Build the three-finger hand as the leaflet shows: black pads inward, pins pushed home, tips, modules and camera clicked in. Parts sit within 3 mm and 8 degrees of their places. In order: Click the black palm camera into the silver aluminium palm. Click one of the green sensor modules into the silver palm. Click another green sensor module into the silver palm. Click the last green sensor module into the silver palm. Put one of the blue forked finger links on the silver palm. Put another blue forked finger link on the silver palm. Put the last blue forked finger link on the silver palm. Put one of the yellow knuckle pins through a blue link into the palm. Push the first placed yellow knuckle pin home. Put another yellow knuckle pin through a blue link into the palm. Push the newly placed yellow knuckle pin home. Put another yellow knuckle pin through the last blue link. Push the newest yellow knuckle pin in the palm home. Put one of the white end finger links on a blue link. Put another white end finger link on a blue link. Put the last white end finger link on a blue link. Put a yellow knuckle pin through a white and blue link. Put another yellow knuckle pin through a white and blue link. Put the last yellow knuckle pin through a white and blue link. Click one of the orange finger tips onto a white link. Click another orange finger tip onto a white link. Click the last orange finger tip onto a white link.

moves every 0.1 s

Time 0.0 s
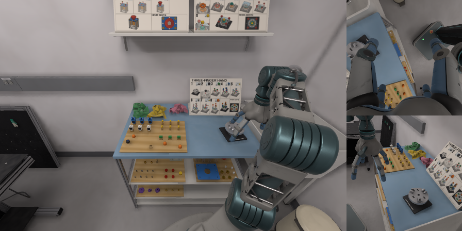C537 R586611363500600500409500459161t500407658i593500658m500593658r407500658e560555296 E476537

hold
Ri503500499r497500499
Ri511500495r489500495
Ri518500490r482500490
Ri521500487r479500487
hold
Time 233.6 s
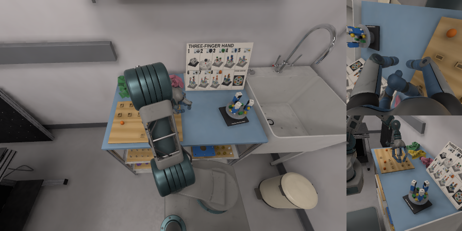C557 R512656365556583506422550537000t500468658i520500658m500476598r480500658e486560307 E498557

R449511513490463484500
R451511513492463484500
R453510513494465484500
R455511512497466483500
R456512512499468483500
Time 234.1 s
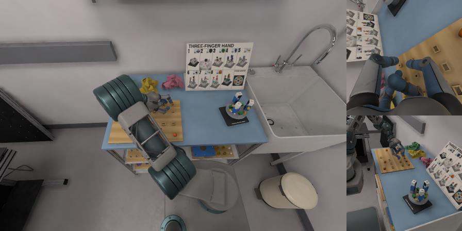C557 R487661373565566537436574481000t500468658i520500658m500476598r480500658e465570307 E498557

R457512512501470482500
R456514514503474483500
R457515515504478486500
R464515515503486490500
R474514514502492495500
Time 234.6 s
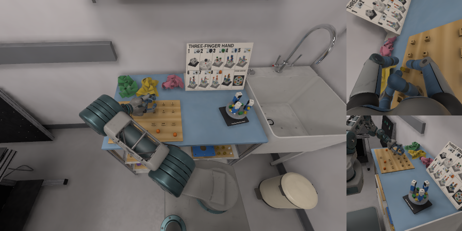C557 R466667381561548563467588465000t500468658i520500658m500476598r480500658e449587305 E498557

R489512513501497498500e493522505
R501509511e500512505
R503505507
hold
hold
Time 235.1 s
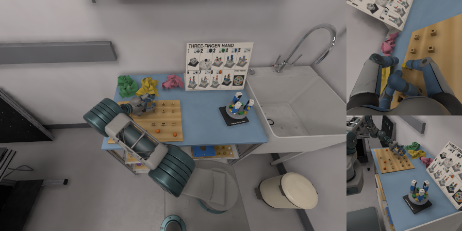C557 R465670385561547564468588465000t500468658i520500658m500476598r480500658e447593307 E498557

hold
R505502503
R508504506500499501500
R509504508
R507503506
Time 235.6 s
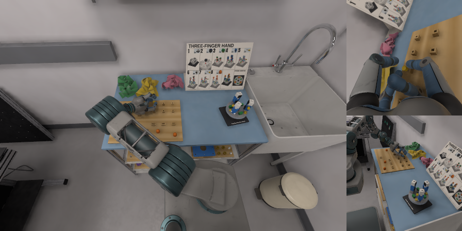C557 R468672387560547565468588465000t500468658i520500658m500476598r480500658e448592309 E498557

R504503504
hold
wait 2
Ri493500500r507500500
hold
Ri493500500r507500500
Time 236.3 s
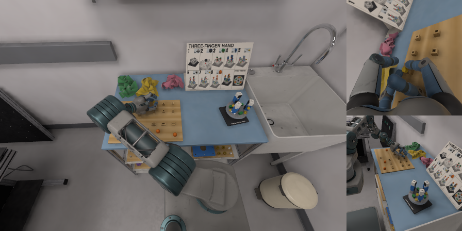C557 R468672388560548565468588465000t500468658i516500658m500476598r484500658e449593310 E498557

Rr504500499
Ri494500499r507500498
Ri491500497r510500497
Ri489500496r511500496
Ri487500495r513500495
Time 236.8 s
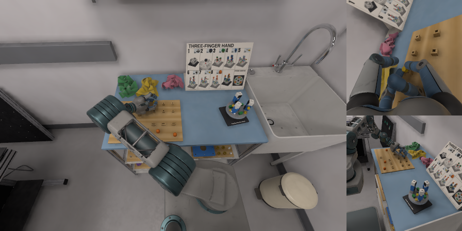C557 R468672388560548565468588465000t500468658i514500659m500476598r486500659e449593310 E498557

Ri486500493r514500493
hold
hold
R501491500
R502482500
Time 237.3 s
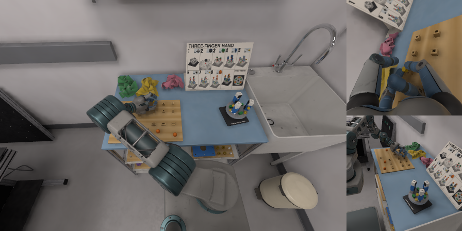C557 R468671388560548565468588465000t500468658i514500659m500476598r486500659e449592310 E498557

R508474502500501500500
R517472504498503501500
R534473508494509504500
R548475510490516507500
R556477512487521511500
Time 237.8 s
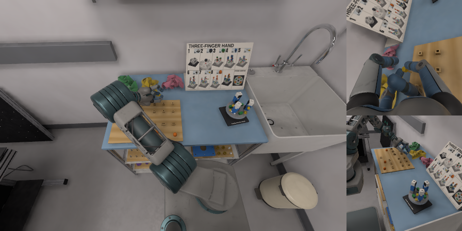C557 R481658390564555553459583463000t500468658i514500659m500476598r486500659e460578314 E498557

R558480512487523514500
R560482511488522516500e548478524
R562483510490520518500e551479520
R563484508491517520500e555479516
R564485508491514521500e557481514
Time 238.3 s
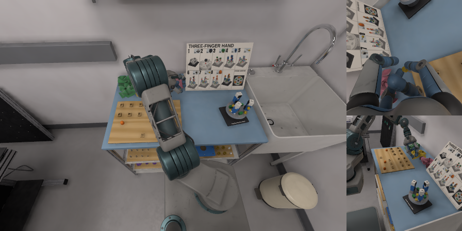C557 R512649394556581517425558470000t500468658i514500659m500476598r486500659e485566325 E498557

R565486507490512522500
R565487506489510523500
R566488505488508524500
R566489504487507524500
R566491503486506524500
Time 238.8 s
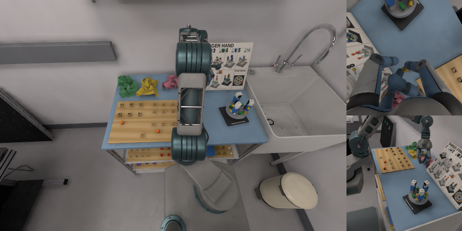C557 R545643396520598491404518477000t500468658i514500659m500476598r486500659e517562337 E498557

R566494502485506523500
R567496501487505522500
R566497499489504521500
R565498496492503517500
R565500494495502513500
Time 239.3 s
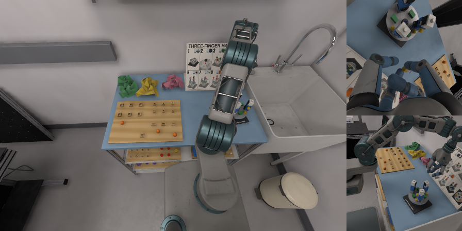C557 R578640395484594470403478485000t500468658i514500659m500476598r486500659e557571352 E498557

R564504492498501508500
R562508490500501504500
R554512487500501502500
R544515486
R525517486
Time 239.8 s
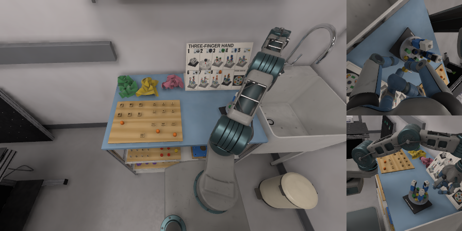C557 R607645390476591468405470487000t500468658i514500659m500476598r486500659e582582351 E498557

R508518486
R493514489
R488509493
R491504497
hold
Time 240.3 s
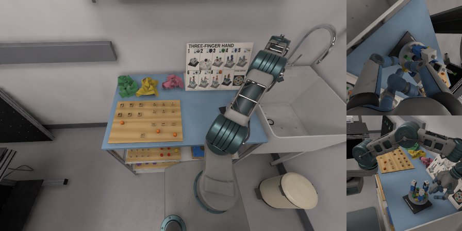C557 R607651385476592468405470487000t500468658i514500659m500476598r486500659e580578349 E498557

hold
hold
hold
R499500500
R499501500499500501500
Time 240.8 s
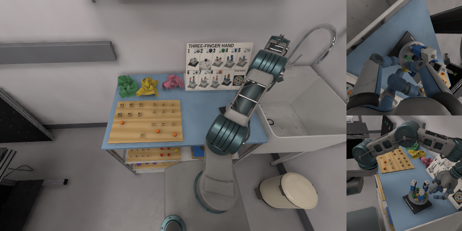C557 R606651385476592468405470487000t500468658i514500659m500476598r486500659e579578349 E498557

R497501500
R497500500
R496499499
R496500499
R495500499
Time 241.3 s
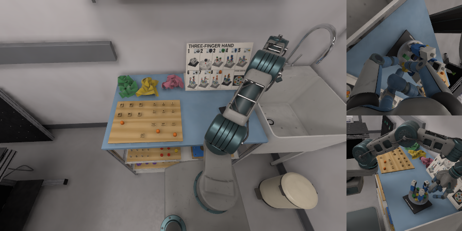C557 R605651384475591467406470487000t500468658i514500659m500476598r486500659e578578349 E498557

R495500499500500501500
R495501498499501504500
R496503498498502507500
R496504499498503509500
R496504498498503509500
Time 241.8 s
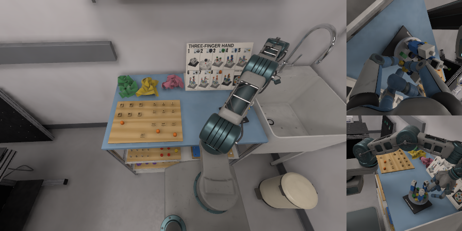C557 R602652384466588467408461491000t500468658i514500659m500476598r486500659e578585352 E498557

R495503498498502507500
R494501498
R494500499
R494500499
R496500499
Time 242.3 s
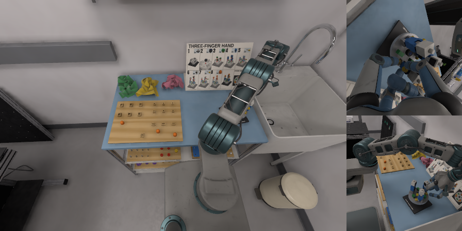C557 R599652383460585466411456493000t500468658i514500659m500476598r486500659e577588353 E498557

hold
hold
hold
Ri507500500r493500500
hold
Ri507500500r493500500
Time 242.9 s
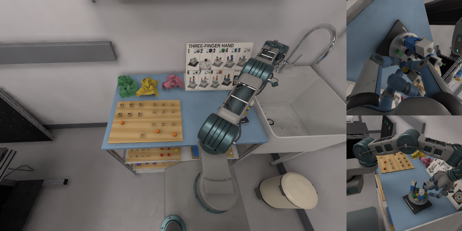C557 R599652383460585466411456493000t500468658i517500659m500476598r483500659e577588353 E498557

Ri505500500r495500500
Ri501500499r499500499
hold
Ri499500499r501500499
Rr501500499
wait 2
Rt500511502
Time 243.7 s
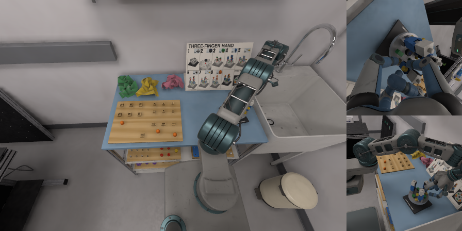C557 R599652383460585466411456493000t500468658i520500658m500476598r480500658e577588353 E498557

hold
Rt500513500
Rt500511498
hold
hold
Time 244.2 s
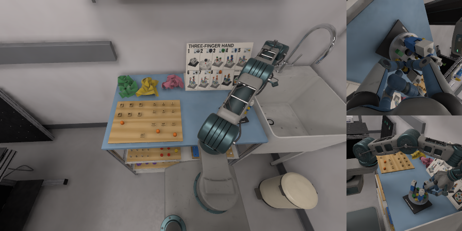C557 R599652383460585466411456493000t500485658i520500658m500476598r480500658e577588353 E498557

hold
hold
hold
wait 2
R506493503501500499500
R512485505502500498500
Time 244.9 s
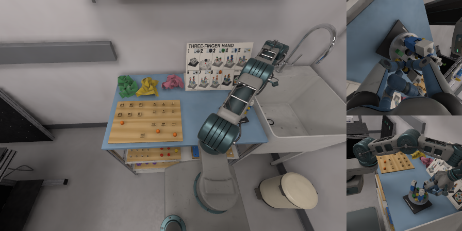C557 R600651383461585466410456493000t500486658i520500658m500476598r480500658e578588353 E498557

R511478504506500494500
R505474502509500490500
R498472500511500487500
R498474499510500487500
R500480499508500490500
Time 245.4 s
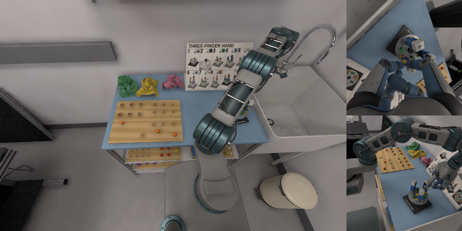C557 R603639384476595480404473488000t500486658i520500658m500476598r480500658e569576346 E498557

R499486500505500493500
R499494500
R500498500501500499500
hold
hold
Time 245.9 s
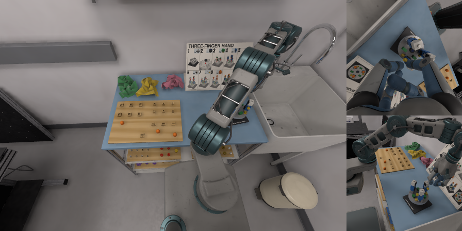C557 R603635384482597485403480487000t500486658i520500658m500476598r480500658e564573344 E498557

hold
R493497497t500488500i573500500m500539554r427500500
R485494494499499499500i598500485m500547558r401500485
R473493490499497498500i589500482m500538547r411500482
R465496486499495497500m500529519
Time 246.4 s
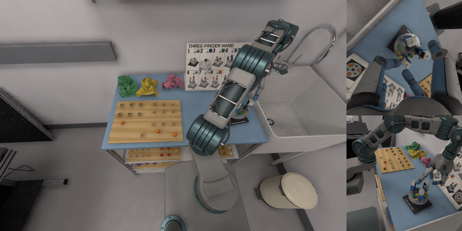C557 R597633382484597484403481485017t500475658i601500654m500512651r399500654e559568341 E498557

R458499482499493496500m500514507r483500489e463469472
R453502479499490494500i510500492m500510504r490500492e460464469
R452505476500489493500i507500494r492500494
R451507475500488493500i506500495
R451510474501488493500
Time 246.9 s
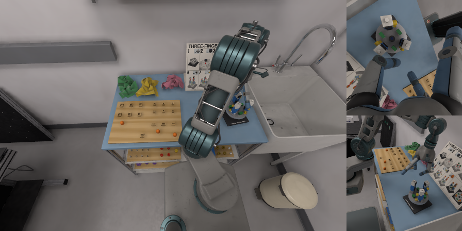C557 R574635371497598482406491468033t500474658i622500640m500526657r377500639e536554325 E498557

R453511474503488494500
R453513474504488495500
R453514474504487496500
R454515474504487498500
R455515475504486499500
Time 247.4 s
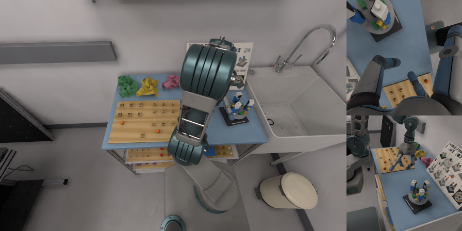C557 R549643358508599490415502447033t500474658i624500638m500526657r376500638e516549305 E498557

R455516475504485500500
R455517475504484501500
R455519475503484502500
R456519476502484503500e483500473
R456520477502484504500e484501478
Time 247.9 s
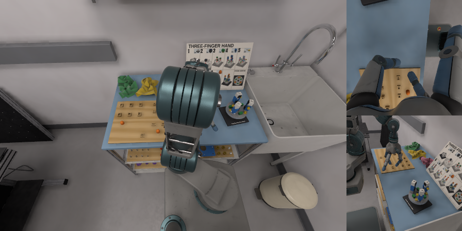C557 R526652345508600499433505426033t500474658i624500638m500526657r376500638e505547287 E498557

R457521478501485505500e487501484
R459523480500488505500e490501491
R463524483500491504500e492503497
R471524486500494503500e494505502
R480523491e495507505
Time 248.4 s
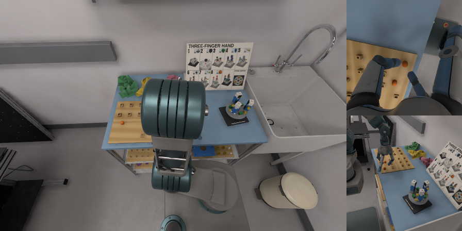C557 R506664335501600501449501414033t500474658i624500638m500526657r376500638e500549283 E498557

R489519496
R496515498
R500508500500500500500
hold
R500500500
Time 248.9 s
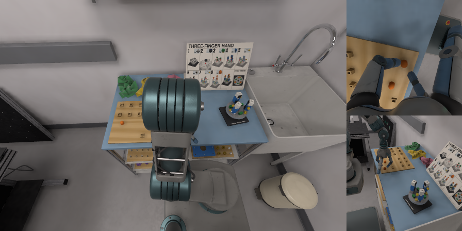C557 R503671334501600500450501413033t500474658i624500638m500526657r376500638e500551287 E498557

R500500500
hold
R500503501
R500510501
R500515501
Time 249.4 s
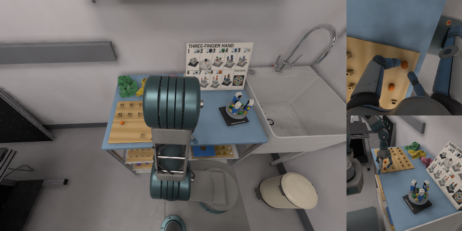C557 R502674334501600501450501413033t500474658i624500638m500526657r376500638e500551289 E498557

R500515500500500501500
R500510500
R501504500
hold
hold
Rt500506500m500495500
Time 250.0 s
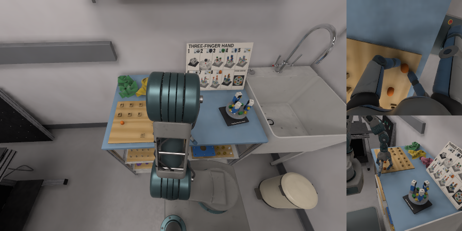C557 R503677334500600501450500413033t500474658i624500638m500526657r376500638e500553293 E498557

hold
Rt500506500m500495500
Rt500504500m500495500
Rt500504498m500496498
Rt500511495i498500502m500485493r503500502
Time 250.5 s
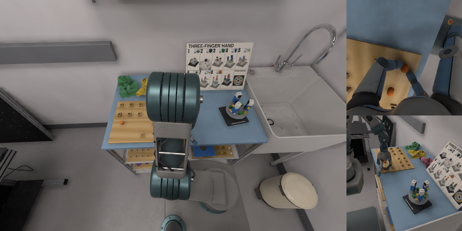C557 R503677334500600501450500413020t500482658i624500638m500520658r376500638e500553293 E498557

Rt500515492i494500505m500478488r507500506
Rt500515492i493500506m500477487
Rt500515492i493500506m500476486r507500505
Ri493500505r507500505
R500495500i493500505r507500505
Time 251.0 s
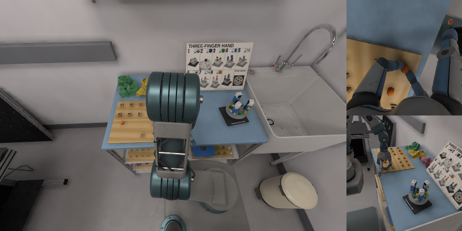C557 R503677334500600501450500413015t500484656i616500645m500518656r385500645e500553293 E498557

R501486501i493500505r507500505
R509477504500501500500i493500505r507500505
R521471509499504500500i493500505r507500504
R533469514499509500500r507500504
R541469517498514500500i498500501r508500504
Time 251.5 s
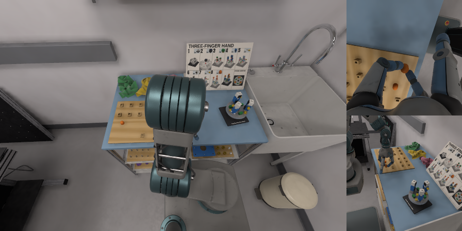C557 R510665338500600500445500417015t500484656i606500652m500518656r395500652e502549286 E498557

R547470518497518501500t500514493i501500499r508500504
R550472519496519501500
R551474519496519500500i499500500
R551475518497519500500i497500502m500477487
R551475517498518499500t500513493i496500502
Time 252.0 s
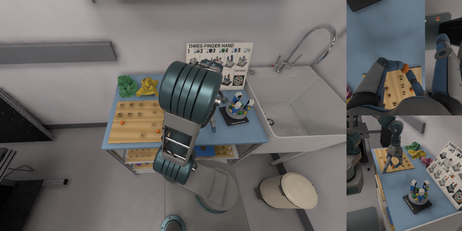C557 R536650347498600496420496440015t500484656i605500652m500518656r402500655e509549294 E498557

R552476516500517499500i496500502
R552477516501515499500
R553478516502514498500i497500501m500478487
R553479516503514498500i497500501e522505518
R553480516503514499500e525506519
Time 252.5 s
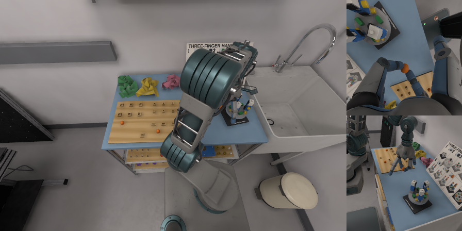C557 R563638355499600498407499464015t500484656i600500655m500518656r402500656e520550304 E498557

R551483515503512499500i497500501e528506520
R548487514502510499500e528507520
R539494512501506499500
R529502509
R518509506500501500500
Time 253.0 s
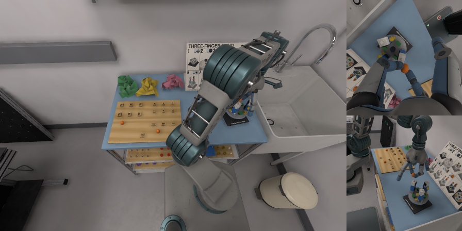C557 R585633362500600500402500478015t500484656i597500656m500518656r402500656e534554313 E498557

R508513502
R502512500
hold
hold
R500500500
hold
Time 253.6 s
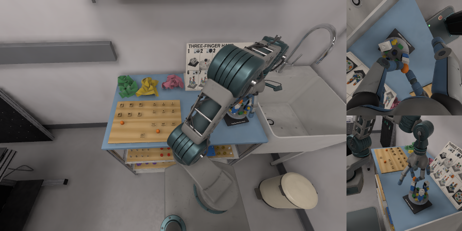C557 R587637363500600500402500479015t500484656i597500656m500518656r402500656e536555315 E498557

hold
hold
R501500500500499499500
R501501500
R500503500
R500505499
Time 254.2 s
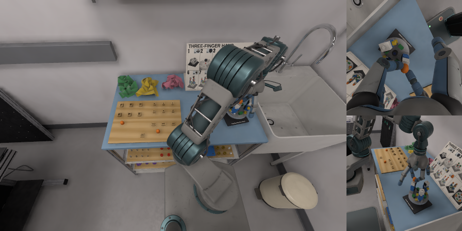C557 R588638363501600500402501478015t500484656i597500656m500518656r402500656e536555315 E498557

R500505499
R500505500
R500506500
R500508500
R499508500m500477487
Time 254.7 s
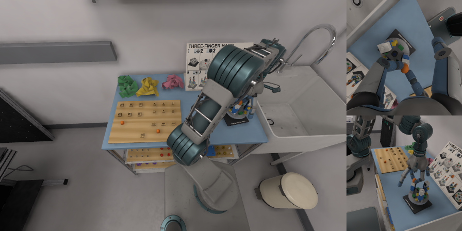C557 R588640363501600501402501478015t500484656i597500656m500518656r402500656e536555316 E498557

R499507500
Rt500514493m500476486
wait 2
R500502500500500500500t500507497m500487494
R500501500t500499500m500501500
R500501500t500498500m500502500
Rt500496500m500504500
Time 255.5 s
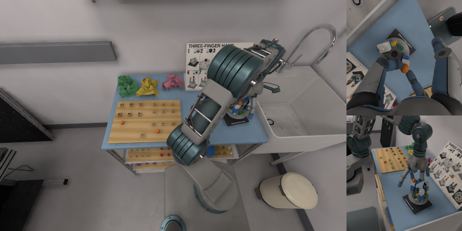C557 R588640363501600501402501478018t500482657i597500656m500519657r402500656e536555315 E498557

Rt500493500i508500496m500506500r492500496
R500499500t500492500i514500492m500507500r485500492
R500488500t500494501i519500489m500504501r485500491
R499476499t500498501i516500490r486500490
R494465497500499500500i511500492r487500490
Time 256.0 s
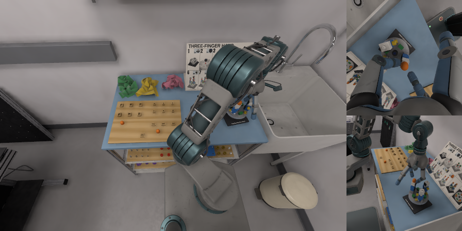C557 R587636363501600501402501478033t500474657i614500646m500526657r388500647e535554314 E498557

R485459494500497500500i510500492
R470460488501493501500
R455467482503489502500r496500496
R447477479505486503500i502500498
R442486478506484505500r498500498
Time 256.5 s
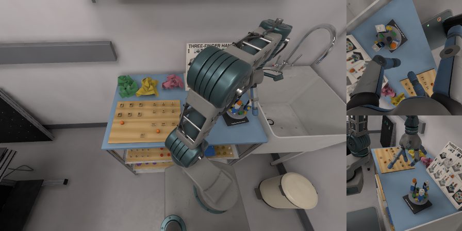C557 R570618356499600506407502464032t500475658i624500638m500526657r377500639e521549301 E498557

R440496480507483506500
R438504481509483506500r500500501
R438510483509483505500r500500501
R438515485507483504500
R439520487504484502500e474501463
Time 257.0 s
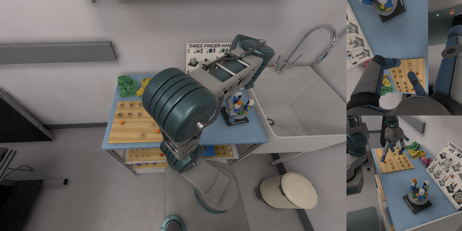C557 R538620347489598518422503438032t500475658i624500638m500526657r376500638e501548283 E498557

R440523488502485499500
R442526489500487497500
R444528492497488495500r500500499
R445531494494488493500
R446534494493489492500
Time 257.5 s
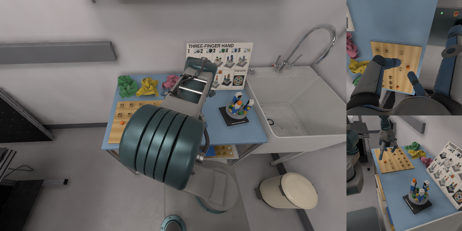C557 R508634342491599512440505420032t500475658i624500638m500526657r376500638e498548267 E498557

R448538495493489493500
R450540497494488494500
R454544498495489496500
R460546498497490497500
R471544499499493499500e484510530
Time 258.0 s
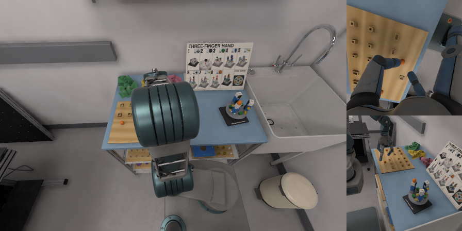C557 R483657339501600500457501410032t500475658i624500638m500526657r376500638e496549282 E498557

R481539500500496500500e486511524
R490531500501498501500
R496522501
R500511500
hold
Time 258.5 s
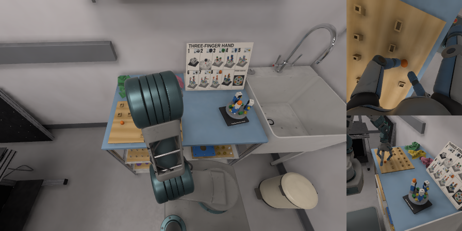C557 R478671339501600501461501408032t500475658i624500638m500526657r376500638e491553292 E498557

hold
hold
hold
R500507501
R500514502499500500500
